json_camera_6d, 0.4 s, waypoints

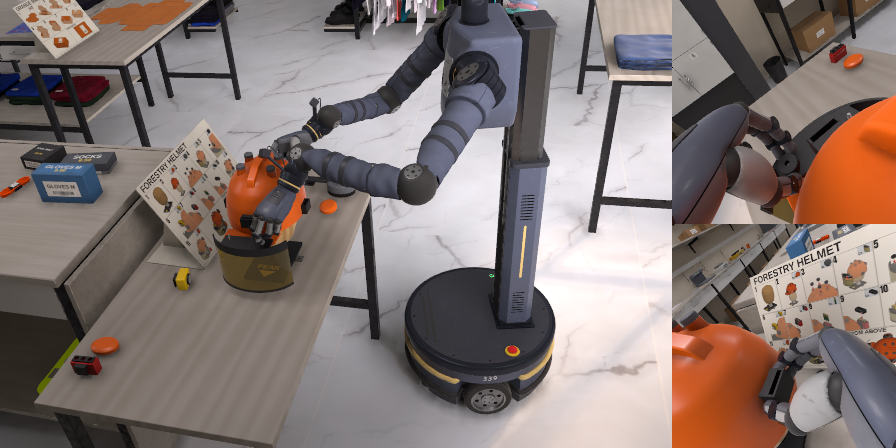R -160 -166 1875, -19 87 -46, -96 -7 26, 29, tips 16 24 124, 25 69 125, 8 69 125, -10 43 56, -22 42 51. L -184 29 1650, -18 80 57, 52 -42 74, 22, tips 15 -28 125, 24 -64 126, 7 -65 126, -10 -40 66, -21 -39 59. Base. Camera 1163, -9 -81 -58
{"right": {"position": [-0.160, -0.166, 1.875], "rotation": [-0.190, -0.488, -0.852, -0.964, -0.073, 0.257], "gripper": 0.029, "thumb": [0.016, 0.024, 0.124], "index": [0.025, 0.069, 0.125], "middle": [0.008, 0.069, 0.125], "ring": [-0.010, 0.043, 0.056], "little": [-0.022, 0.042, 0.051]}, "left": {"position": [-0.184, 0.029, 1.650], "rotation": [-0.836, -0.429, 0.341, 0.519, -0.420, 0.744], "gripper": 0.022, "thumb": [0.015, -0.028, 0.125], "index": [0.024, -0.064, 0.126], "middle": [0.007, -0.065, 0.126], "ring": [-0.010, -0.040, 0.066], "little": [-0.021, -0.039, 0.059]}, "base": [0.000, 0.000, 0.000]}

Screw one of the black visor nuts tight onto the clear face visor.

{"right": {"position": [-0.159, -0.166, 1.874], "rotation": [-0.190, -0.487, -0.853, -0.964, -0.073, 0.257], "gripper": 0.014, "thumb": [0.021, 0.069, 0.103], "index": [0.021, 0.044, 0.116], "middle": [0.005, 0.046, 0.115], "ring": [-0.011, 0.043, 0.056], "little": [-0.022, 0.042, 0.051]}, "left": {"position": [-0.182, 0.030, 1.650], "rotation": [-0.573, -0.609, 0.549, 0.805, -0.296, 0.514], "gripper": 0.003, "thumb": [0.017, -0.049, 0.117], "index": [0.023, -0.054, 0.121], "middle": [0.005, -0.054, 0.121], "ring": [-0.010, -0.040, 0.063], "little": [-0.020, -0.039, 0.056]}, "base": [0.000, 0.000, 0.000]}
